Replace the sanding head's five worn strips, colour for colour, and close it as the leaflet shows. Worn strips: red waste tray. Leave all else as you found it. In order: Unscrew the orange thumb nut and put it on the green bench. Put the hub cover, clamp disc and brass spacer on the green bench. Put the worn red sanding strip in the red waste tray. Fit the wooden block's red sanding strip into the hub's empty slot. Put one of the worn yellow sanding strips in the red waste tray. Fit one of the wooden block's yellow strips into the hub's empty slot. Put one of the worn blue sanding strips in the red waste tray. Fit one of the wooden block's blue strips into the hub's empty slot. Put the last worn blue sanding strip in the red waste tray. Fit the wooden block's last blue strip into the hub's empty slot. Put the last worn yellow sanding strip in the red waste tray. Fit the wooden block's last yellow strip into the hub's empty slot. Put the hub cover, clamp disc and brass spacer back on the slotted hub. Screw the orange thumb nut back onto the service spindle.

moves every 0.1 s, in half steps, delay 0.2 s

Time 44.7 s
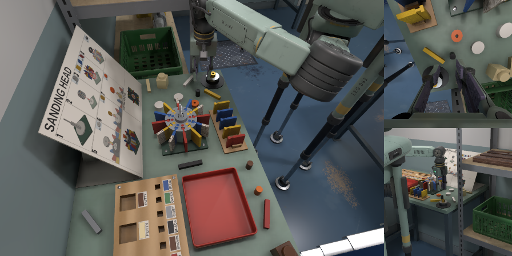C553 R503620401500600500400500500026e564563334

R440484407497482500500
R444492416499484501500
R455502432499486501500
R472516457499490501500
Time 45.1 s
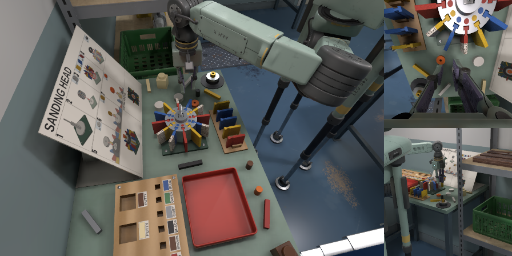C553 R490616381501600500401501487022e566564333

R485530481
R496538496
R500536500
R500524500
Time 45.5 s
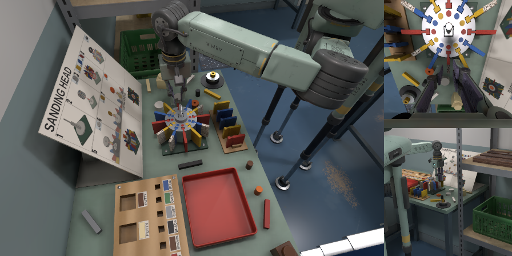C553 R485620374500600500402500481022e565567332

hold
R501504501
hold
R500500500
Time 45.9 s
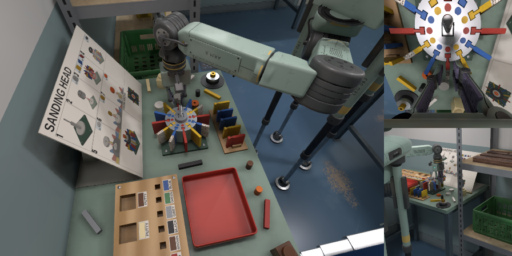C553 R485625374500600500402500481022e565568332

R500500500500500500478
R500500500
hold
hold
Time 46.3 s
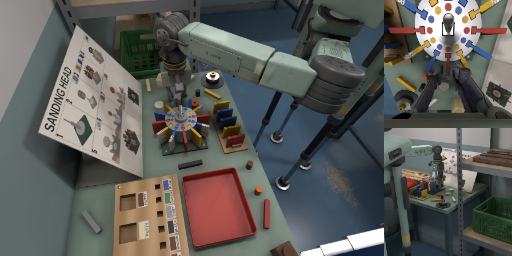C553 R485625374500600500402500481017e565568332

hold
hold
hold
hold
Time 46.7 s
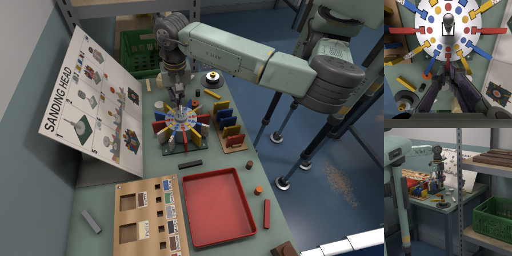C553 R485625374500600500402500481008e565568332

R500492500
R500480500
R500462500
R500444500
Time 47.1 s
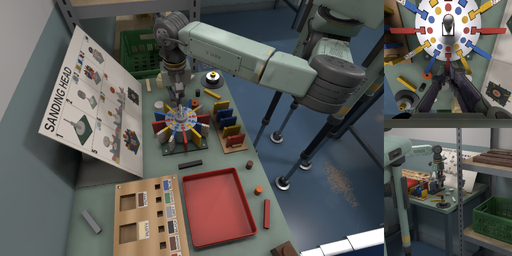C553 R485623374500600500402500481007e565568332

R500428500
R500422500
R500412497500502500500e496470516
R501402490500508500500
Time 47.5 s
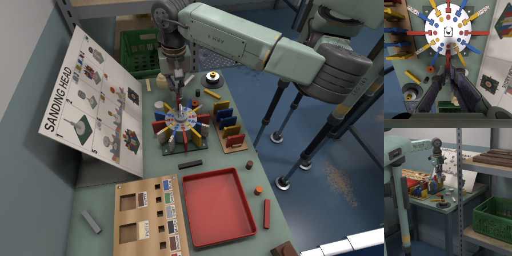C553 R485609374500600500402500481007e566561334

R508406477499516499500
R512424462499526499500
R517460442500540500500
R522498422500552500500
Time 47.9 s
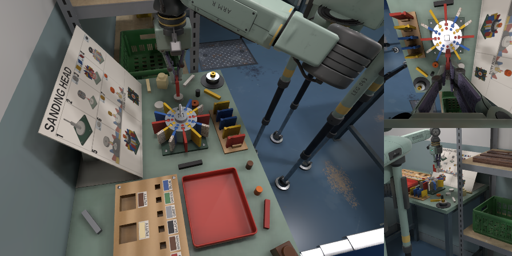C553 R487590369500600500400500492007e567555337

R529526409500562500500
R529538406499566499500
R529542403499568499500e547534468
R530542405500568500500e549522475
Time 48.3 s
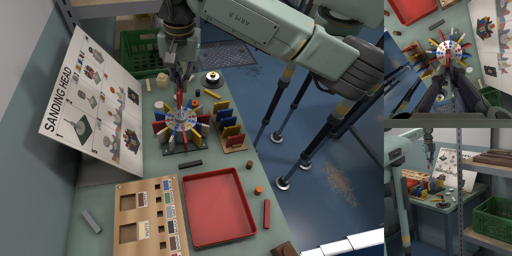C553 R492593351500600500406500534007e575562330

R530544402500568500500e550522476
R529542403500568500500e546512483
R530544402500568500500e542512485
R530542405499568501500e538526484
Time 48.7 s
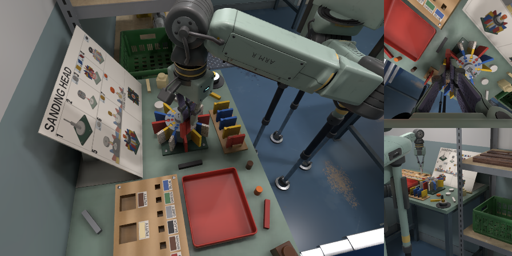C553 R498602331500600501433500574007e585566325

R528544410499564501500e531528485
R524546423499554501500e527508492
R516542446497538500500
R509534470497522500500
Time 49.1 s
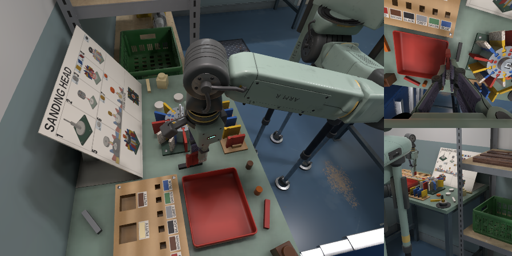C553 R504612313500600501471499596007e592570322

R503524491
R501512499500502500500
hold
hold
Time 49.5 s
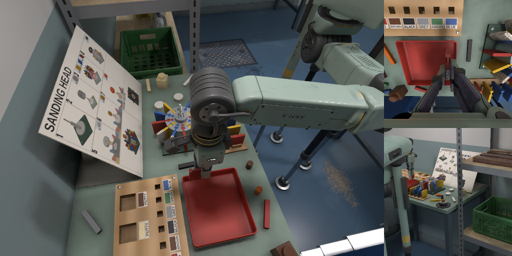C553 R505617309500600500481500598007e593572322

hold
R500510500
R500522500
R500540497
R500550497
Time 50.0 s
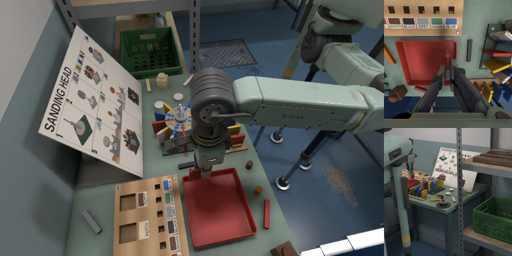C553 R506618309500600500481500598007e594573321

R501552499
R501540499
R500528500
R500518500
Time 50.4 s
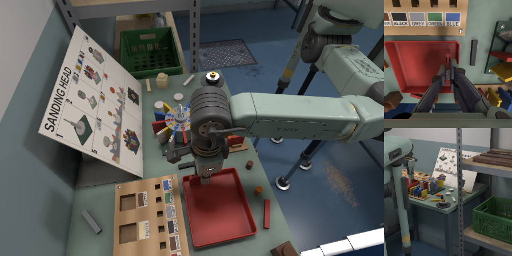C553 R506628308500600500481500598007e595577320

R500508500
R500502500500500500515
hold
hold
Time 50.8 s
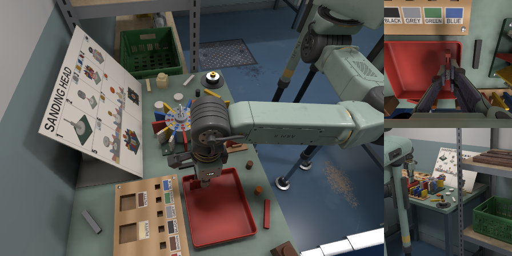C553 R506631308500600500481500598007e595579320

hold
hold
hold
hold
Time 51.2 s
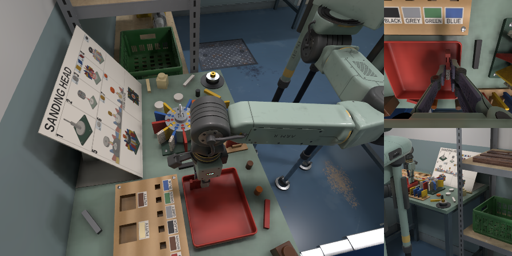C553 R506631308500600500481500598018e595579320

hold
R500498500
R500486500
R500472500
R504460507
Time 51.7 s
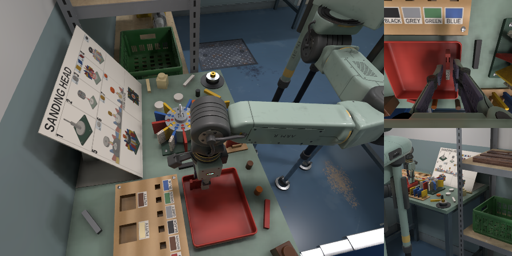C553 R506630308500600500481500598022e595578320

R513458515
R532464539500498500500
R551472562
R567480578500498500500
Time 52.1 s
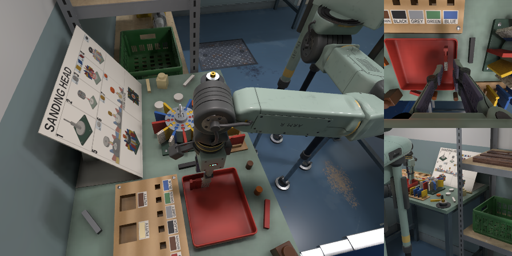C553 R509622312500600500480500598022e598574321

R573486586
R574490587501498499500
R571494587
R564502578503498500500
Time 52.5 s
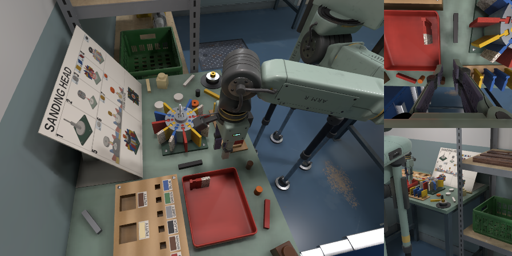C553 R523619330499600499479501598022e612570322

R554510565503498500500
R533520540e524512501
R515524519e506516497
R502518504e500510497
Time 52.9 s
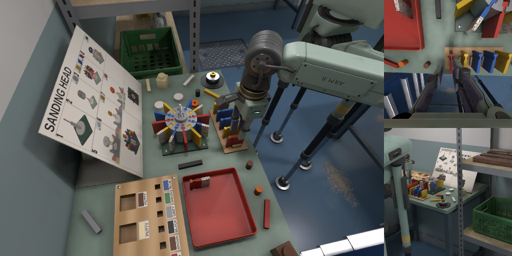C553 R534620343499600499478501598022e622570323

Re499504499
hold
hold
R501508501
R504516501
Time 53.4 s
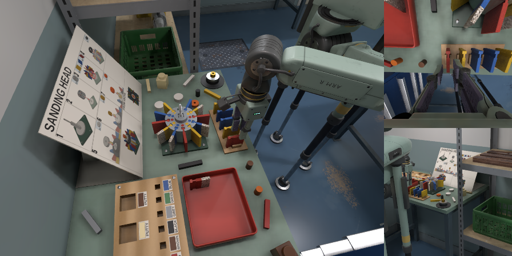C553 R534622343500600500478500598022e622572322

R504526501
R501532501
R500530500
R500520500500500500478
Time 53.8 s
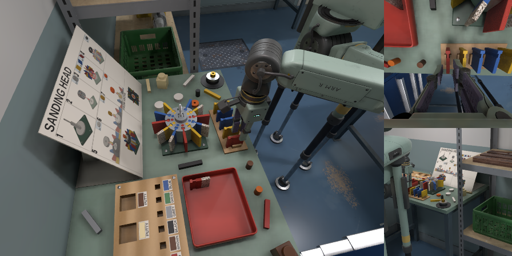C553 R535626344500600500478500598022e622574322

R500510500
hold
hold
R500500500
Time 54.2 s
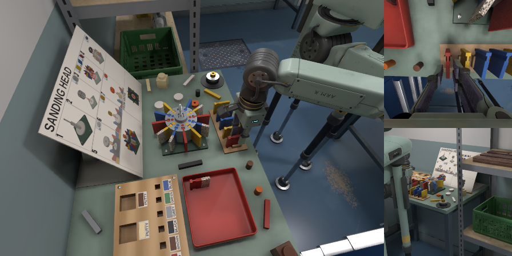C553 R535630344500600500478500597016e622575322

hold
hold
hold
R500498500
